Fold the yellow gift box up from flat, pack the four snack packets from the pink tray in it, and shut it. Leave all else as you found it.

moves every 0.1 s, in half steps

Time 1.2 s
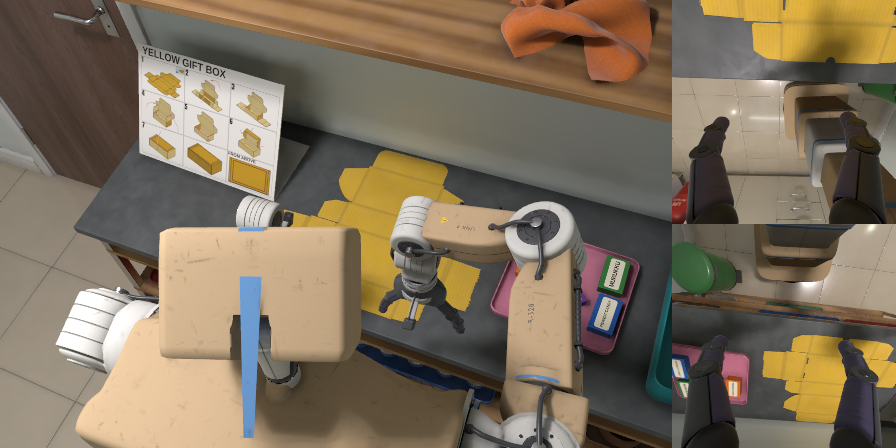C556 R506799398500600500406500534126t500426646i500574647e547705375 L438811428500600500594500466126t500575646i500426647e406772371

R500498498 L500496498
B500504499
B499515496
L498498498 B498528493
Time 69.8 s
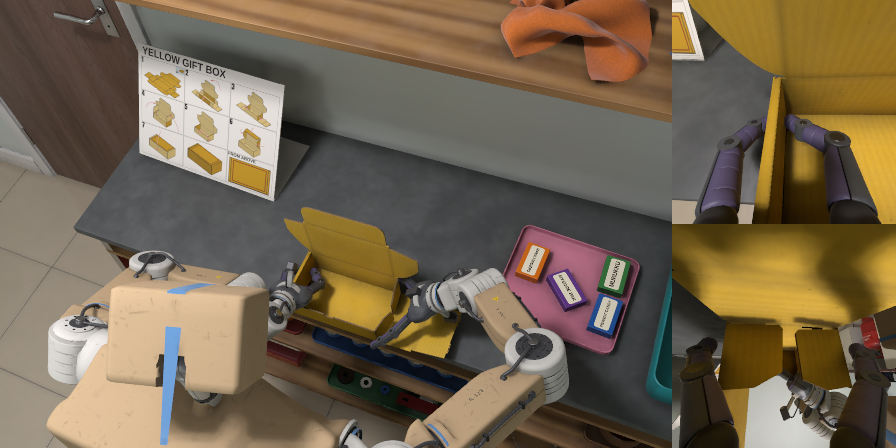C556 R488840423429568521470497405126t500416640i500584641e548766358 L447842451529554579594500466005t500507644i500485647e371801429

Lt500492496i500510496
R498496498
Lt500492496i500511496
hold
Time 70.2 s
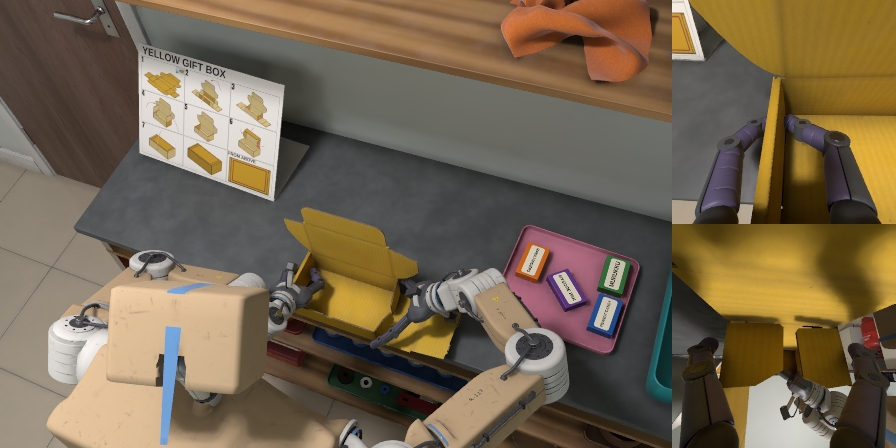C556 R488840423429568521470497405126t500416641i500583641e548766357 L446842451529554579594500466004t500506643i500485647e371801429

R500496498
hold
hold
hold
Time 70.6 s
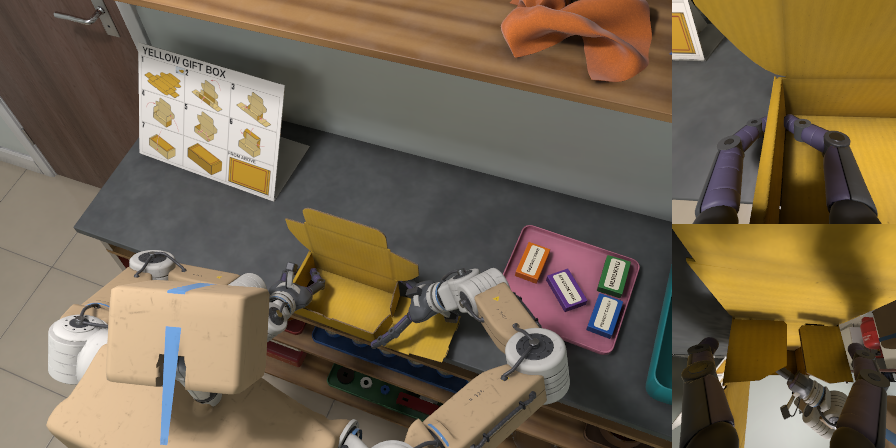C556 R488840423429568521470497405126t500416641i500583641e548765357 L446842451529554579594500466004t500506643i500485647e371801429

R496498498t500510505i500489505 L498502498t500490494i500513495
Rt500512505i500487505 L498506498t500484491i500522490
R496500498i500499500 L498506498t500483490i500525489
Rt500506502i500502499 L498506498
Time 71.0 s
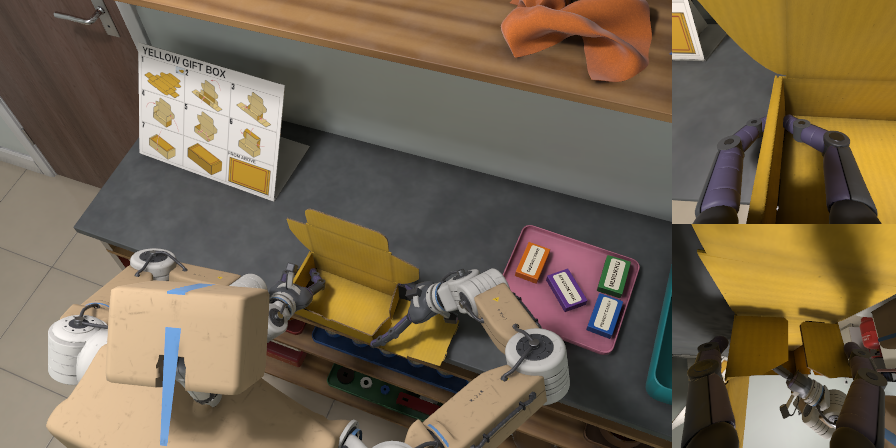C556 R488840423429568520470497405126t500427645i500579643e548766357 L447843451529553579594500466003t500505643i500485647e372800429

R496500502
Rt500503500i500502499
R498500500t500505500
R498500500t500509500
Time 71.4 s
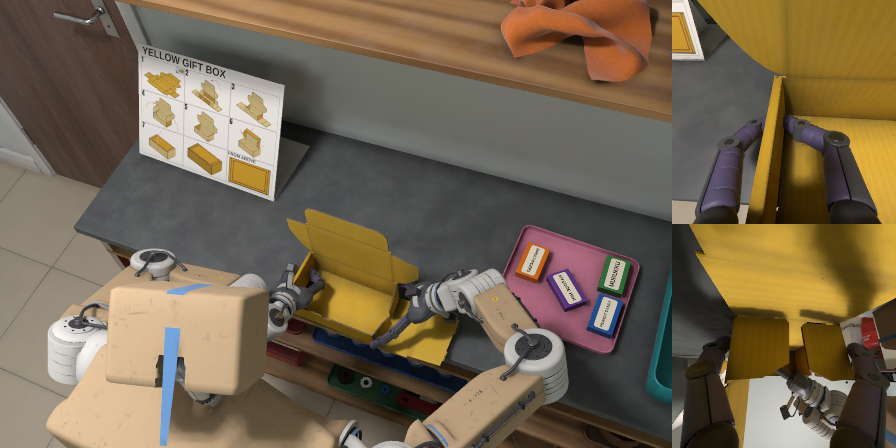C556 R488841423429568521470497405126t500432646i500582642e548766358 L447843451529553579594500466003t500505643i500485647e372800429

Rt500509500
Rt500503501i500498501
Rt500503502i500486505
Rt500511504i500474509
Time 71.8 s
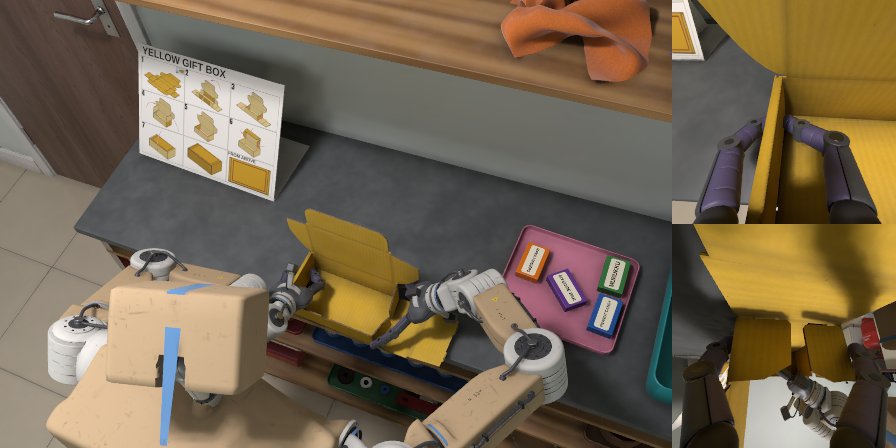C556 R488841423429568520470497405126t500437647i500581642e548766358 L447843451529553579594500466003t500505642i500485647e372800429

Rt500512503i500477508
R496498500t500504500i500496502
R494498500t500498498i500506497
Rt500496499i500507496
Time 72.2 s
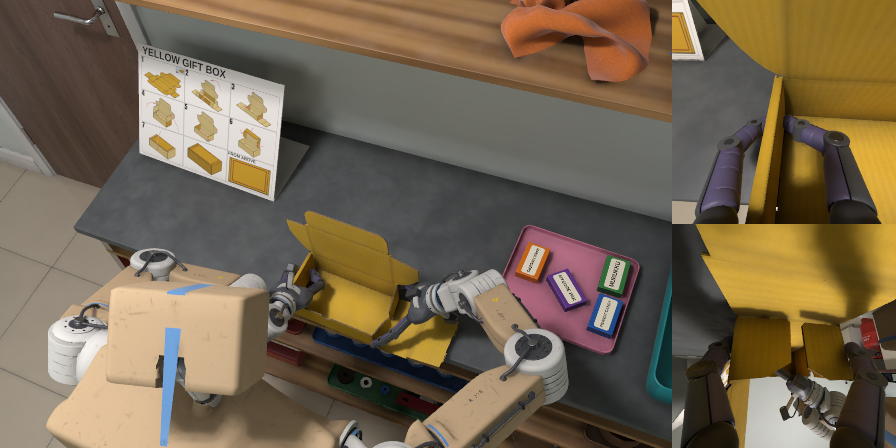C556 R488841423429568520470497405126t500437647i500580643e548766358 L447843451529553579594500466003t500505642i500485647e372800429

Rt500494500i500508494
Rt500484495i500507495
Rt500485495i500502499
Ri500497503
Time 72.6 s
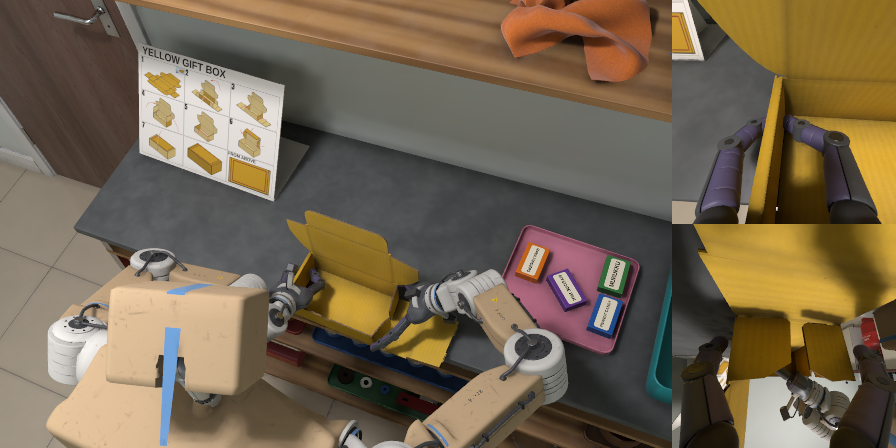C556 R487841423429568521470497405126t500426645i500587638e548766358 L447843451529553579594500466003t500505642i500485647e372800429

Rt500495498i500494504
R498496498500502500500
R496498496502504502500i500497502
R496498496502506502500
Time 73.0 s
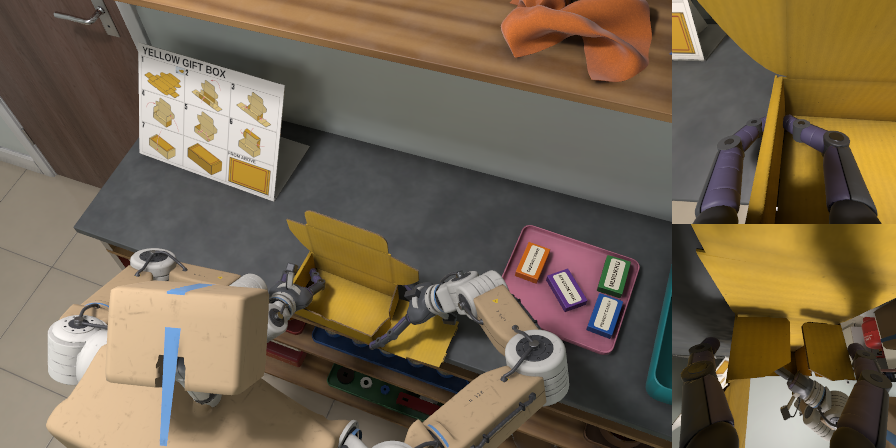C556 R487841423429567522468498405126t500418641i500582641e548767357 L447843451529553579594500466003t500505642i500485647e372800429

R496498494502506504500
R494498494502508504500
R494500494504510504500
R494498494504512506500
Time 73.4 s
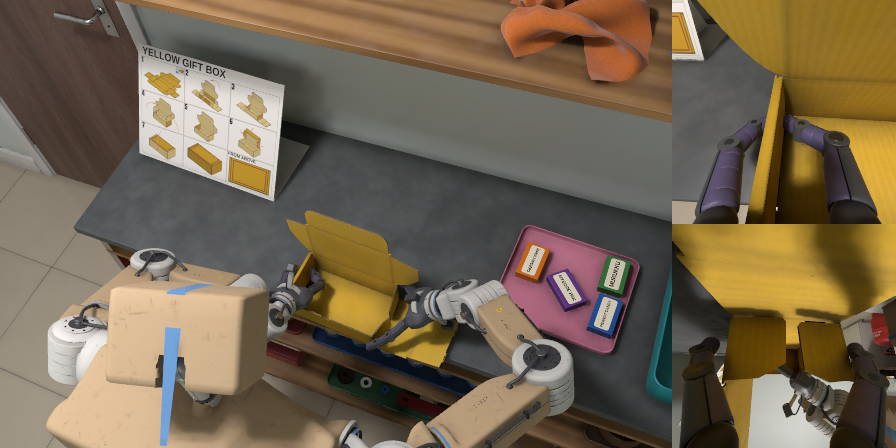C556 R487841422429565526464498407126t500418641i500582642e551769353 L447843451529553579594500466003t500505642i500485647e372800429

R496500494504512506500
R494498496504510506500
R494498496504508504500
R496498496502506502500
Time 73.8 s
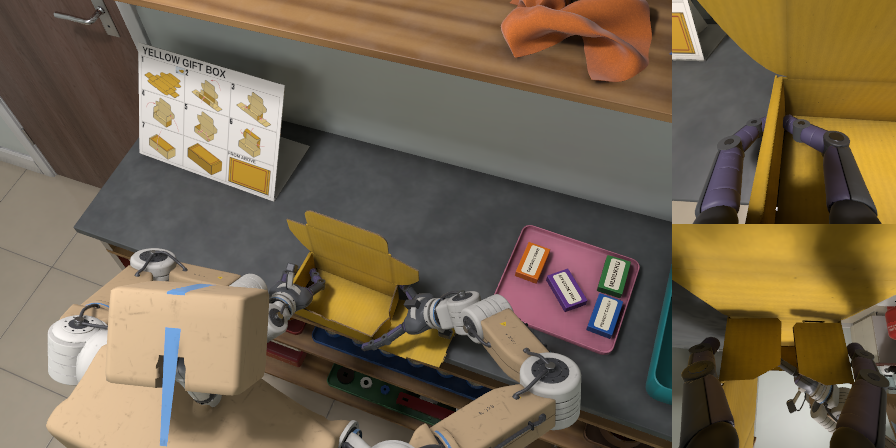C556 R486841421429561534456499410126t500418641i500582642e553771349 L447843451529553579594500466003t500505642i500485647e372800429

hold
hold
Lt500483490i500524490
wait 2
Rt500510505i500490505 L500500498496500500500t500487492i500520492
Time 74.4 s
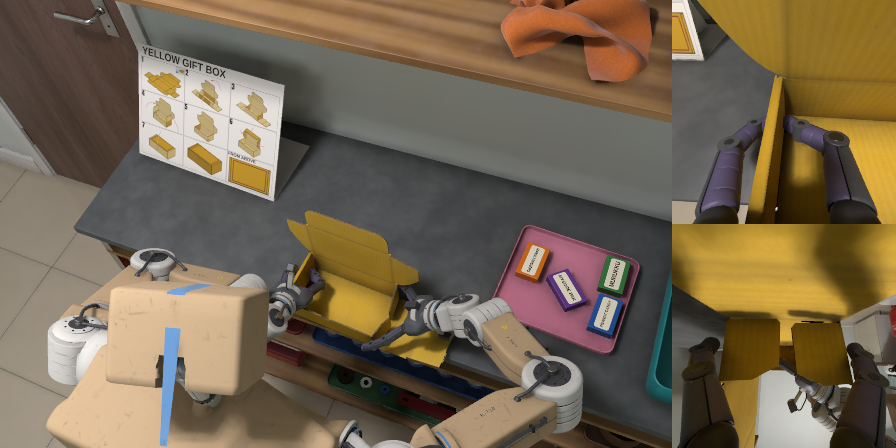C556 R486841421429561535455499411126t500418642i500582642e553772348 L447843451529554579594500466003t500505642i500485647e372800429

Rt500503501i500495502 L500494498492498502500t500489494i500517494
Rt500503502i500497502 L500494498488498502500t500491495i500515495
Rt500500501i500502499 L500496500488502502500t500492496i500514495
Ri500503499 L500498500488504504500t500493496i500514495
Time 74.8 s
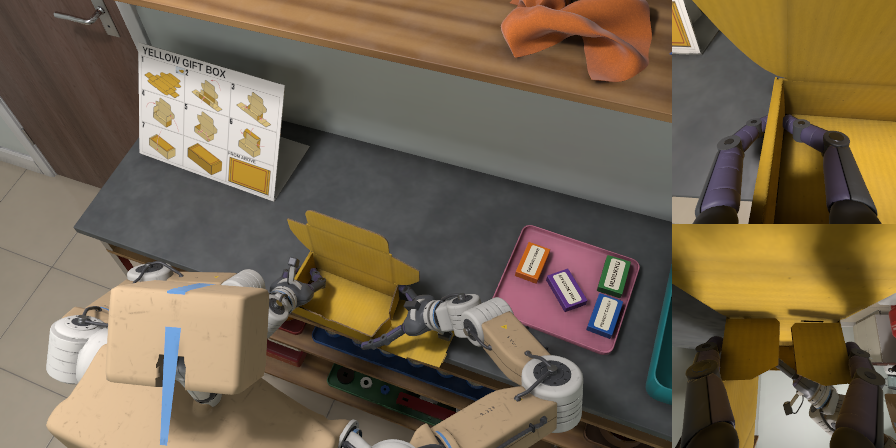C556 R486841421429561535455499411126t500423645i500579644e553772348 L447842451528561575594500466004t500505643i500485647e370806425

Rt500504502 L498500500490504504500t500495498i500512496
Rt500502500i500498501 L498500498492506502500t500493497i500513496
Rt500505502i500491504 L498500498496508500500i500512496
R496498498t500508503i500485506 L498502498498508500500
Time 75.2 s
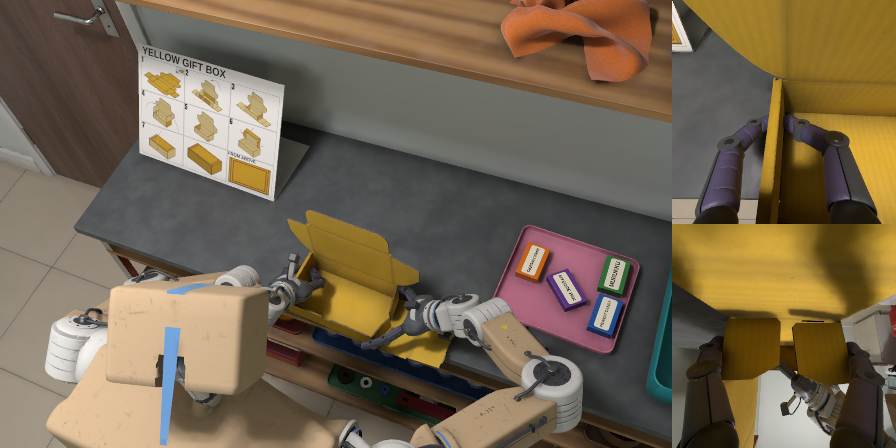C556 R486841421429561535455499411126t500426646i500578644e553772348 L447842451529564571592500462004t500505643i500485647e368810422

Rt500509503i500485505 L498502498500506500500
Rt500510503i500486505 L498504498500506500500
R496498500t500511503i500487505 L498506498500504498500
Rt500509502i500490504 L498506498502502498500
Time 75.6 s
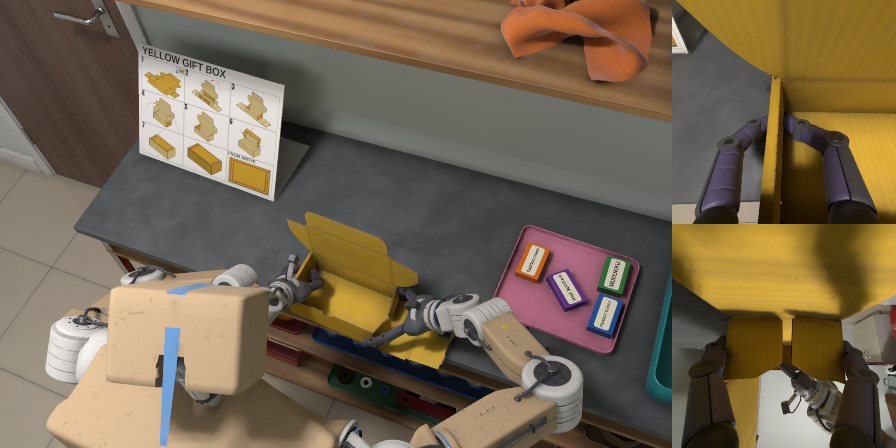C556 R486841421429561535455499411123t500431648i500571647e553772348 L447843451532564570591500459004t500505643i500484647e366808424

Rt500505501i500493503 L498508498504502498500
Rt500503500i500494502 L498508500
Rt500502500i500495502 L496506500500500498500
Rt500502500i500497501 L496506500
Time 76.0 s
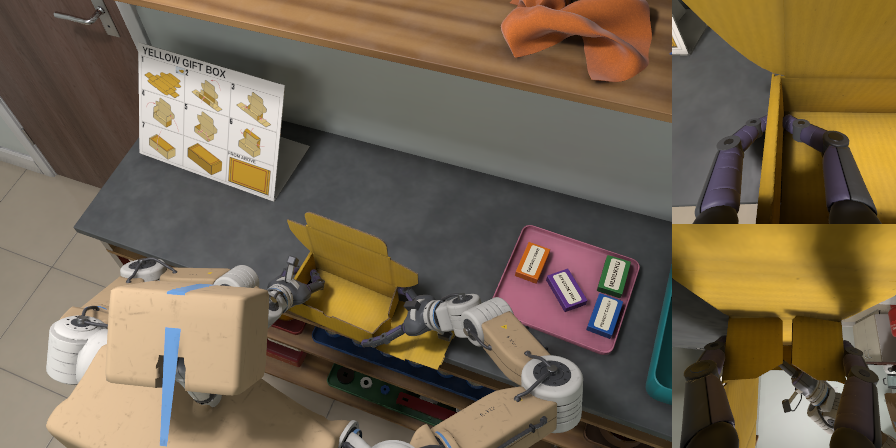C556 R486841421429561535455499411125t500431647i500572647e553772348 L447844451533562571591499459004t500505643i500484647e366804427

Rt500501501i500498501 L496506500500500500500t500495498
Ri500499501
Rt500501500
Rt500501500i500498501 Lt500494497
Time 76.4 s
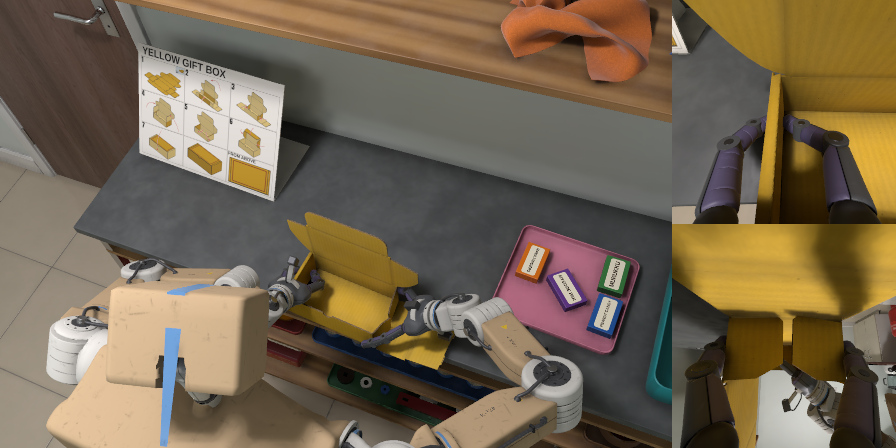C556 R486841421429561535455499411126t500430647i500574647e553772348 L447844451532562571591500459004t500505643i500484647e367805426

Ri500496501
Ri500497501 L498506498
hold
L498506498
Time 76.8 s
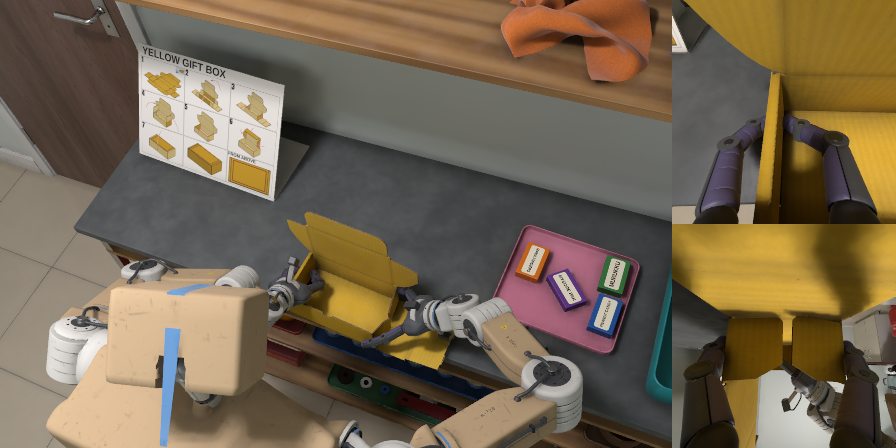C556 R486841421429561535455499411126t500430646i500574647e553772348 L447844451532563571591500459004t500505643i500484647e367805426

Ri500499500 L496506498
L496506498
Rt500500501
Lt500498499i500517493
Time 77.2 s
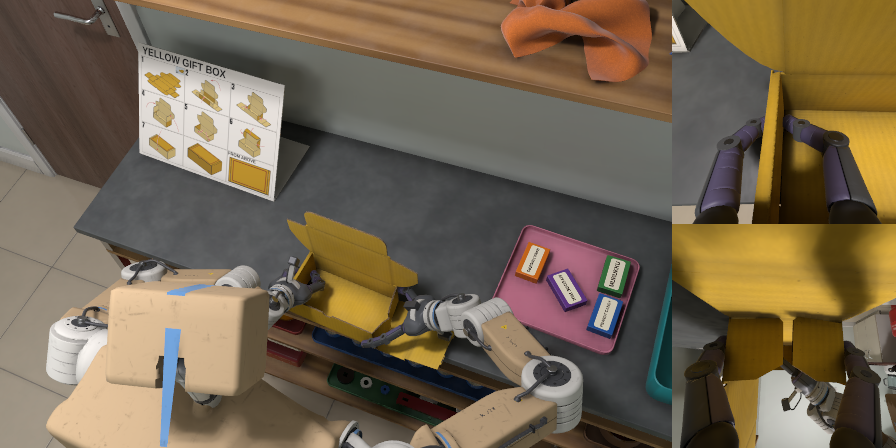C556 R486841421429561535455499411126t500430647i500574646e553772349 L447845451531563571591500460004t500505643i500484647e367805426

Rt500500499
Rt500501500 L498504498
Lt500497499i500515494
Rt500500501i500499500 L500498498502504494500t500498499i500513495
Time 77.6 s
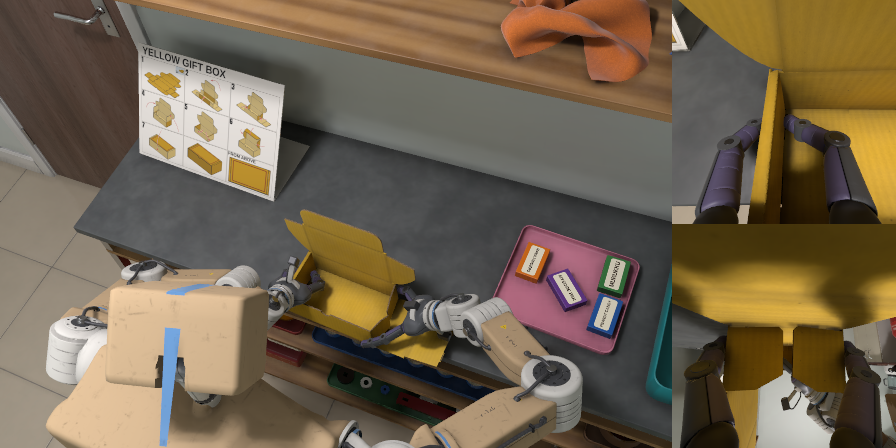C556 R486841421429561535455499411126t500430647i500574646e553772349 L446845451531563571592500460004t500506643i500485647e367805426

Rt500498500i500501500 L500494496500504490500t500498500i500512496
Rt500496500i500503499 L500492496498502488500i500511496
Rt500495498i500504498 L498490498496502488500t500499500
R498496500t500496499 L498490498496502488500i500510496
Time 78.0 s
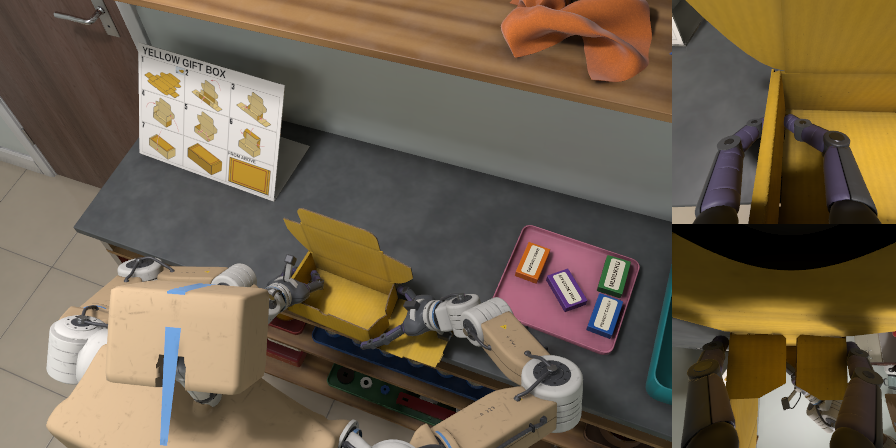C556 R486841421429561535455499411126t500426646i500579644e553772348 L446845451534564569591494460005t500507644i500485647e365804427

R498496500 L498492498498502488500
L498494498500502490500t500499500i500507498
L498498498500504494500t500501500i500505498
hold
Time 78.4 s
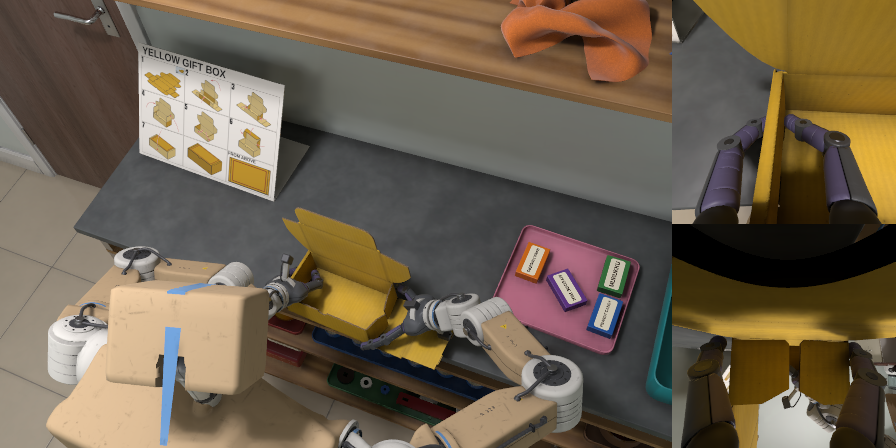C556 R486841421429561535455499411126t500424646i500580643e553772348 L447844451538562569591490460006t500508644i500485647e364799430

R498498500i500498501 L498500498t500499500i500506498
L498500496500502496500i500507498
L498500496t500497499
Ri500498502 Li500508497
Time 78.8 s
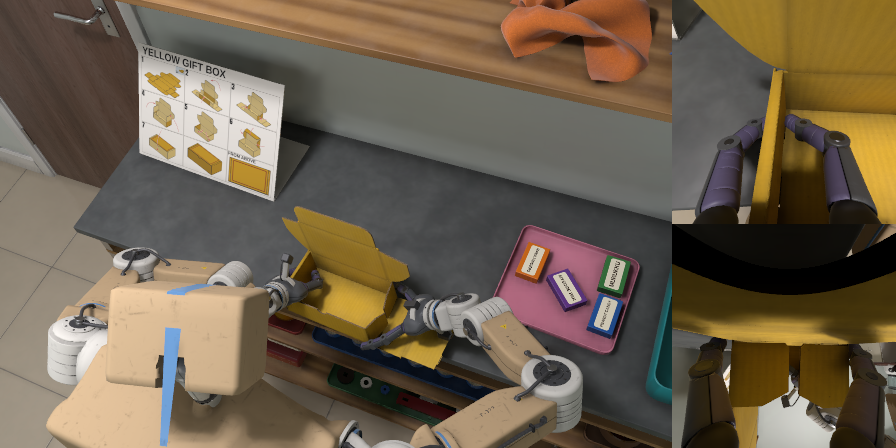C556 R486841421429561535455499411126t500424646i500580643e553772349 L446845451537563568591489460005t500508645i500486647e363800430

Ri500497502 Lt500497498i500509497
L500498496i500508497
hold
Ri500496502 Lt500496499i500507498
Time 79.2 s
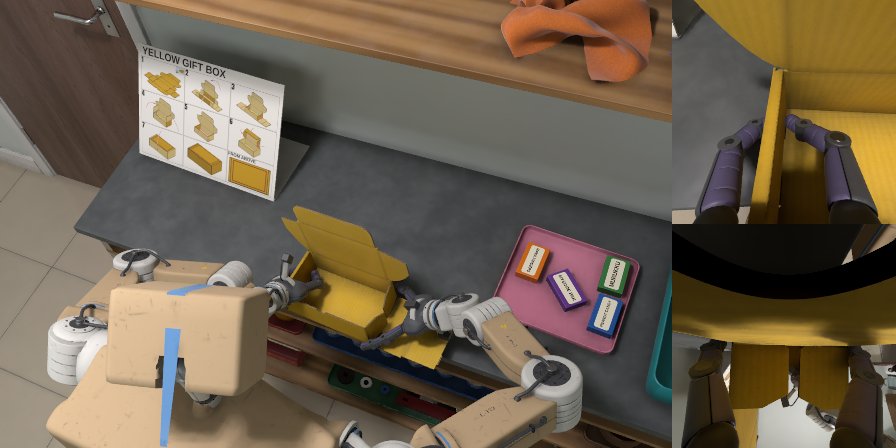C556 R486841421429561535455499411126t500424646i500580643e553772349 L446845451537564568591489460005t500508644i500486646e363800430

L502496496504504498500
Ri500496502 L502496494506504502500
L502494494510504504500
Ri500496502 L504494494510502506500
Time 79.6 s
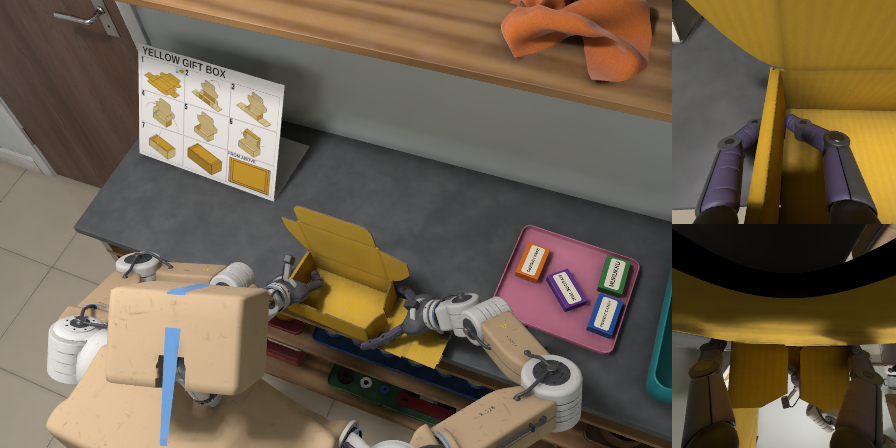C556 R486841421429561535455499411126t500424646i500580644e553772349 L446845451535563569591494459005t500507644i500486647e364802429

R498496500i500495502 L504494494508502508500
L504492494508502508500
L502490494506502506500
Ri500497501 L500488496
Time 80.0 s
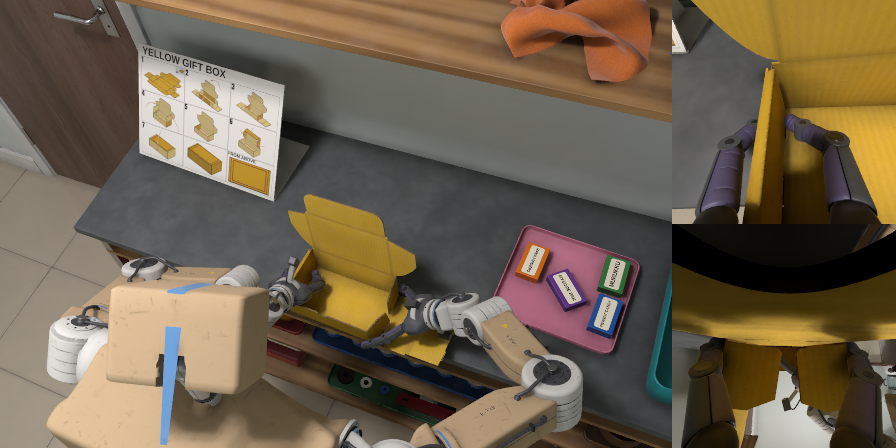C556 R486841421429561535455499410126t500424645i500578645e553772349 L447844451532562571591500459005t500507644i500485647e367804427

L500488496502500500500
L500488496
Ri500498501 L500492496502500500500i500509497
Ri500499500
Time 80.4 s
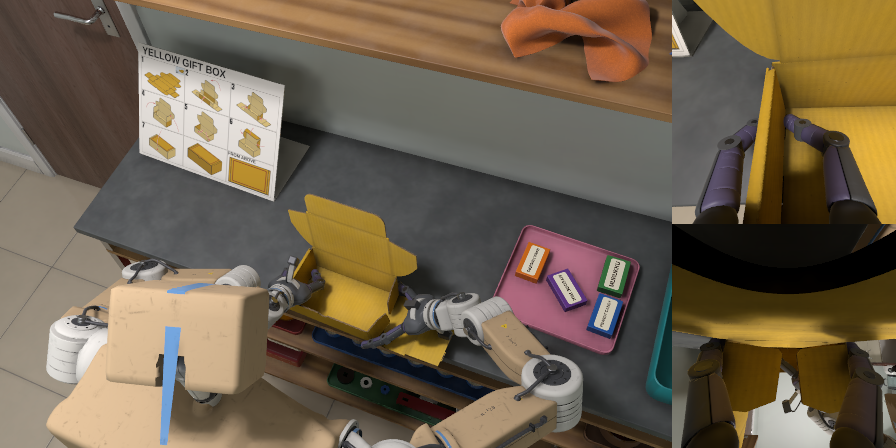C556 R486841421429561535455499410126t500424645i500578644e553772348 L447843451532562572591501459005t500507644i500485647e367805426

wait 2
Rt500499499i500499500
R498502500t500487490i500510493
R498508500500502502500t500486489i500512492 L498500498
R496512498t500490493i500512492 L498502498t500499499i500506498
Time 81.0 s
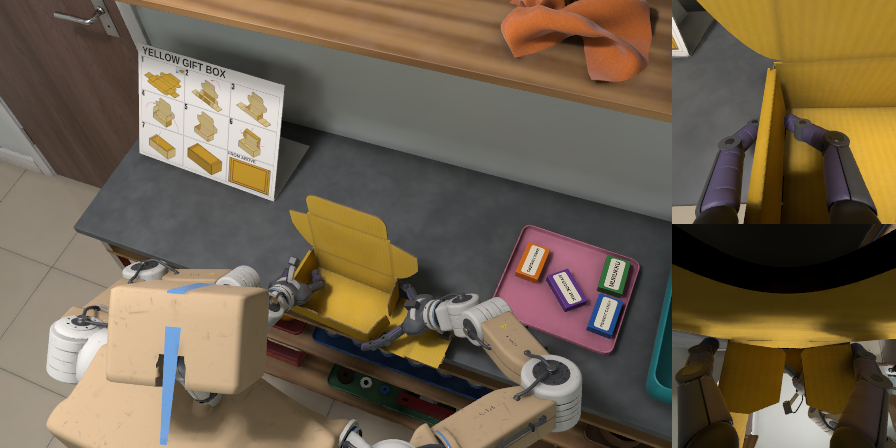C556 R486842422429561535455499411126t500417641i500582641e553772349 L447843451532562572591501459005t500507645i500485647e367805426

R496512498t500497499i500508494 Li500505498
R498510498i500503498 L498500498
R498508498500502498500t500501501i500499501 L498502498
Ri500497502
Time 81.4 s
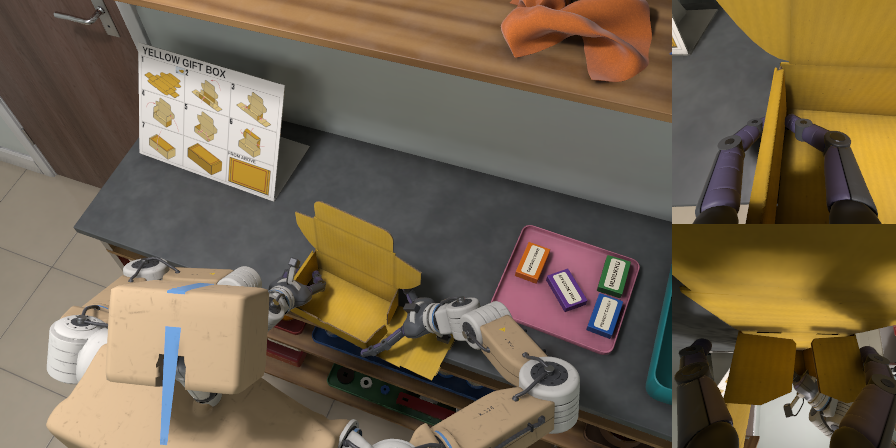C556 R486845422429560536454499411126t500411637i500592635e552774349 L447844451532562572591501459006t500508644i500486647e368804427

R496494498500502500500i500496503
R496488498i500496503 L498498498
R498484498i500496503
R498484500
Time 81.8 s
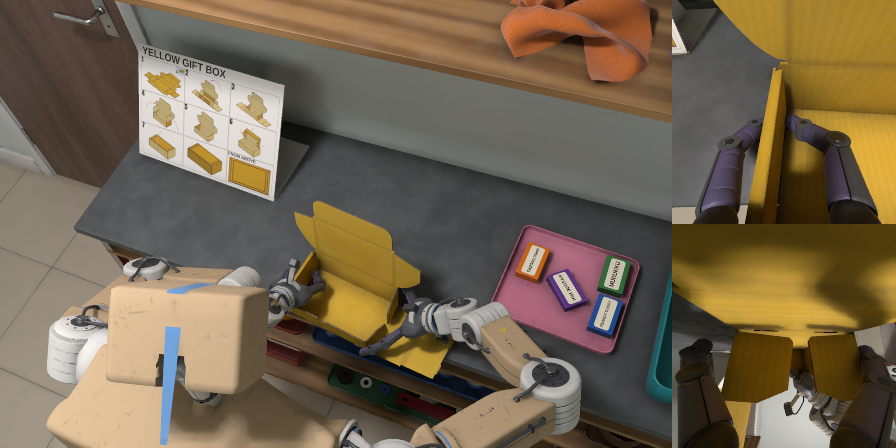C556 R485843421429560537454499411126t500412637i500590637e553773348 L447845451532562572591501459006t500508644i500485647e368804427

R496486500500502500500i500497502
R496490498
hold
hold
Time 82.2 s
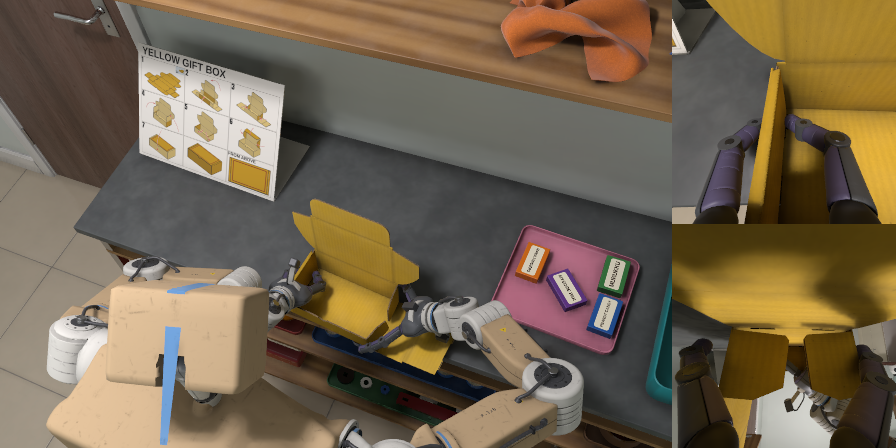C556 R485842421429560537453499412126t500412637i500587638e553773348 L447845451532562572591501459006t500508644i500486647e368804427

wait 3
L498496500
hold
Ri500500501
hold
Ri500501500
Rt500505504i500497501 Lt500499500i500503499
R500494496t500512507i500497501 L496496498i500501500
R500492492500502500500t500512508 L496496500t500501500i500499500
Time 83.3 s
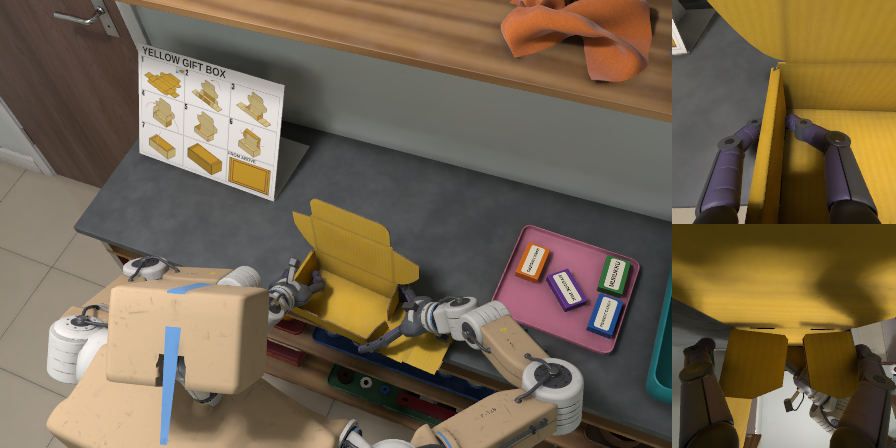C556 R485842421429560537453499412126t500414639i500587638e553773347 L447845451532562572591501459006t500508645i500485647e368804427

R500490490500504500500t500511505 L494496500t500503500i500497500
R500490490502504500500t500508503i500501500 Lt500504500i500497500
R500492490502504500500t500507501i500501500 L496494500i500498499
R500494492 L496492502
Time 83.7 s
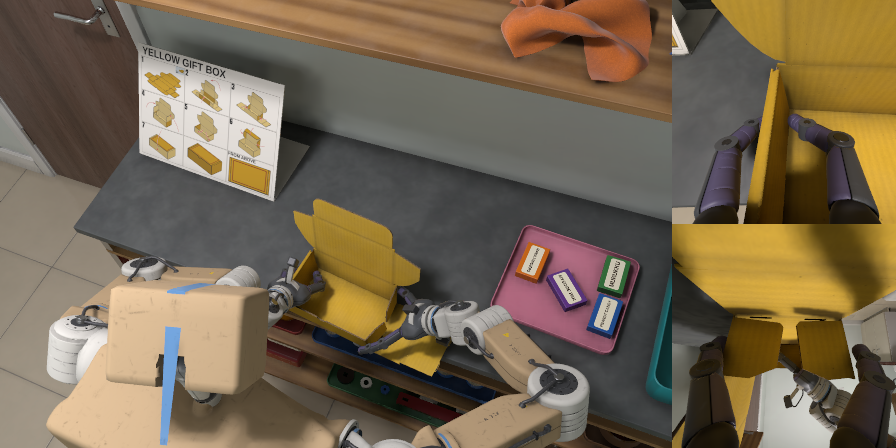C556 R486840419431560540450500413126t500429646i500587639e555772345 L446844451532562572591501459015t500513645i500481648e367804427

R500494494 Lt500500499
Rt500501500 L498494500
Rt500502500 L498492500502500498500t500499499
Rt500503500 L500492500
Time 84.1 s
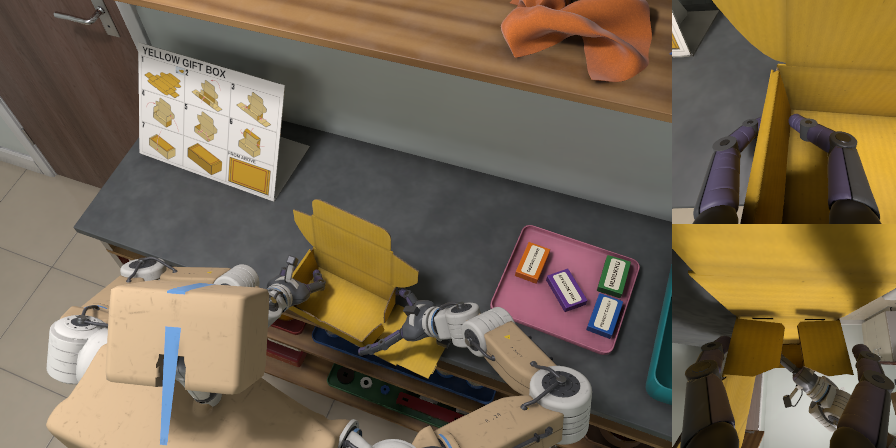C556 R486840419431560540450500413126t500431646i500587639e555772344 L446844451532562572591501459016t500514645i500481647e366804427

R496498498t500494499i500494503 L500494502502500498500
Rt500503503i500481509 L500494502502500498500t500498499
Rt500512505i500470511 L500492502504500498500t500502501i500503499
R498498498t500521506i500465510 L500492500t500499500i500508497
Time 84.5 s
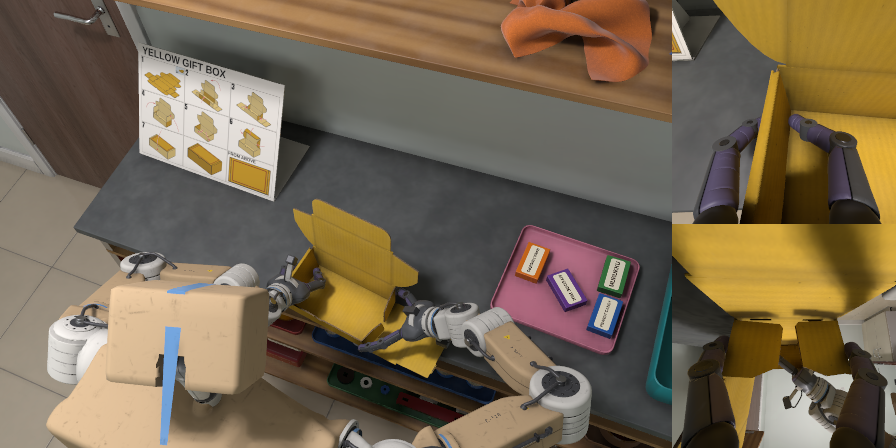C556 R486840419431560540450500413126t500430647i500579643e555772344 L447843452533560573591500458016t500513644i500480647e367801429

R500500500500498500500 L500492502502500498500t500496499i500513496
R504502506500496500500t500521501i500469507 L500492500502502498500t500493498
R506502510500494500500i500470506 L502492500
R506502512500492500500i500468506 L502492500502500498500t500497499i500509497
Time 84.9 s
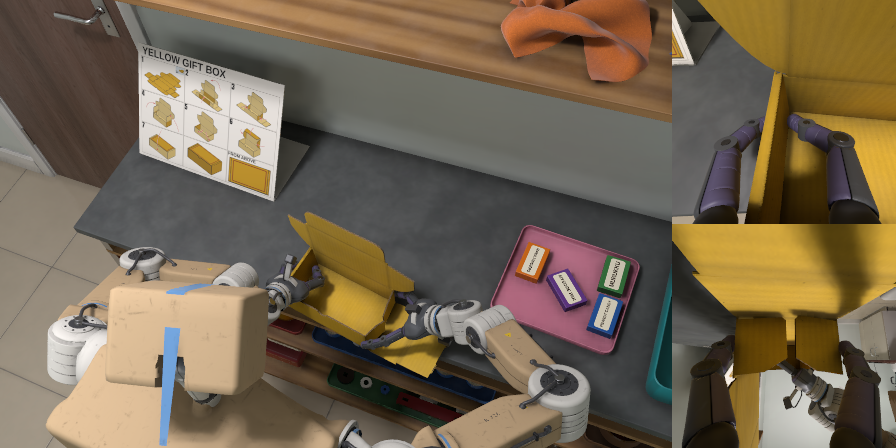C556 R487840420429559538452499412119t500438649i500573646e555772345 L447841453534558574591500458011t500511644i500483646e367800430

R506502512500492500500t500517501i500466507 L502492500502500498500t500501500i500507498
R506502510500492498500 L502492500t500502501i500505499
R504502508 L502494498502502498500t500502501i500504499
R502502506502496498500t500518501i500465506 L502494498t500501501i500503499
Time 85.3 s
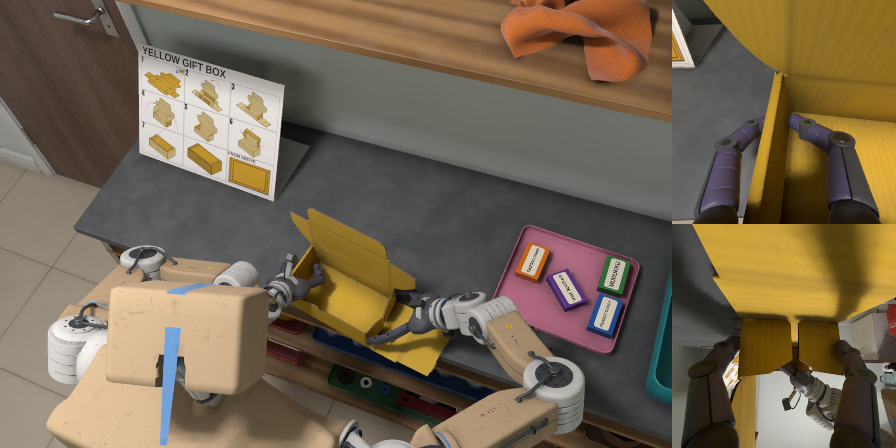C556 R488840421427560534457499410094t500448649i500559651e553771348 L447841453535557574591500458015t500513645i500482647e367798431

Rt500511499i500475501 Lt500501500
Rt500506498i500487498 L498496498i500501499
Rt500505498i500491497 Lt500501500
Rt500496497i500509494
